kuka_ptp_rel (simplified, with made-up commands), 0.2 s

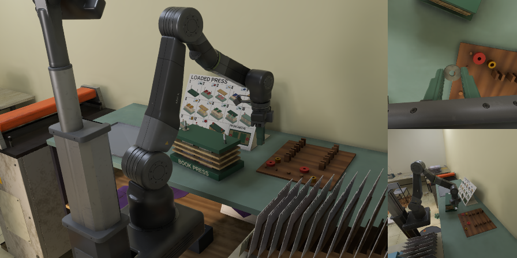R joints 12 31 90 -1 59 63, 498 -159 152, 0 -1 -100, 96 26 -1, 27. Torso joints 477. Base. Camera -685 -765 760, 73 56 -39, 59 -81 -7

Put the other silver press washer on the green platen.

PTP_REL {A1 -5.03, A2 -3.86, A3 3.14, A4 0.02, A5 0.74, A6 5.01}
GRIP(0.2)
